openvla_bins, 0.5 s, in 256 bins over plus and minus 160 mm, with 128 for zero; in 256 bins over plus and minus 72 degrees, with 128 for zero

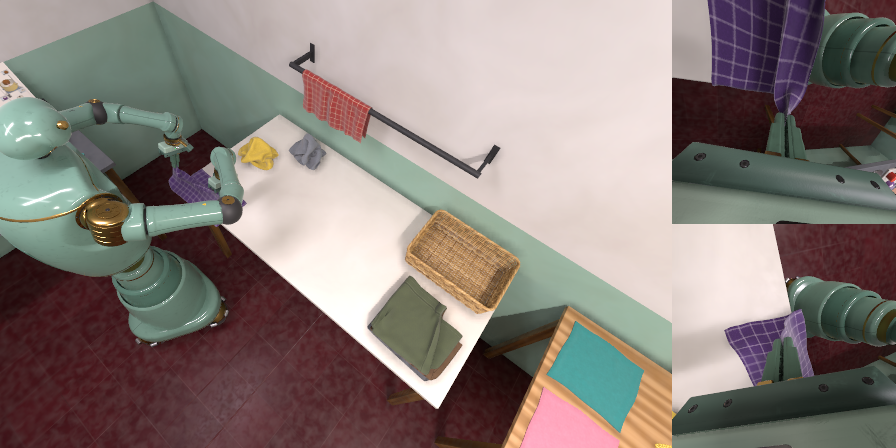R -477 -110 1394, -24 67 70, -60 46 -65, 2. L -724 -268 1485, -26 68 69, -59 45 -67, 2. Base. Camera 1288, 6 -51 -86

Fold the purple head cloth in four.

143 124 158 130 129 127 4 142 124 156 130 129 127 1 128 128 128
